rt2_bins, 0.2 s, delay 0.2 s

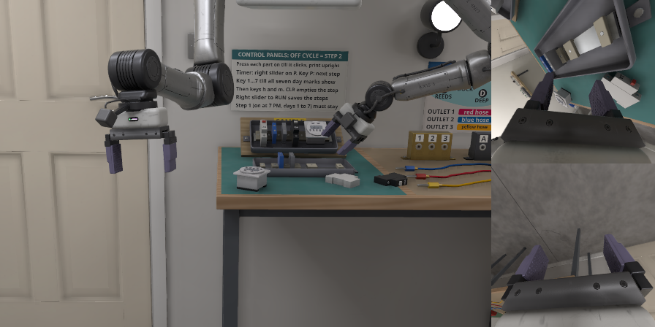R 515 -218 140, 8 9 -99, 5 -100 -9, 94. L -59 105 94, -10 -63 -77, 47 65 -60, 61. Base. Camera 1403 165 377, -95 -20 -24, -21 98 2

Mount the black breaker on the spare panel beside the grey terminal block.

0 128 128 128 128 128 128 0 133 150 126 141 167 156 88 128 128 128
